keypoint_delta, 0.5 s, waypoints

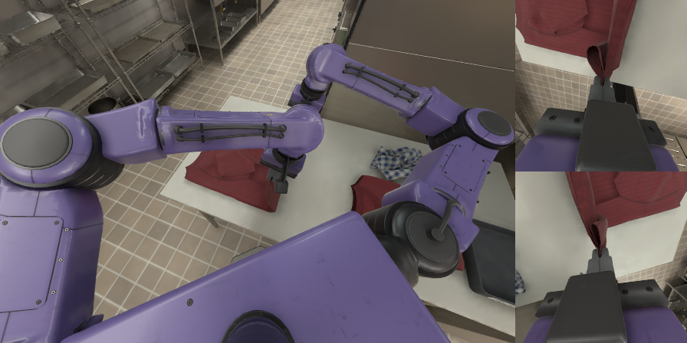R 131 438 453, -17 98 6, -91 -18 37, 4. L 43 438 240, -16 98 7, 91 18 -38, 4. Base. Head -22 60. Camera 677, 0 87 50, 100 0 0

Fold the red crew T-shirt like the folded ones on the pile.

R420486523509500498517504494 L428487523510500497517504492 B500500500 E501500
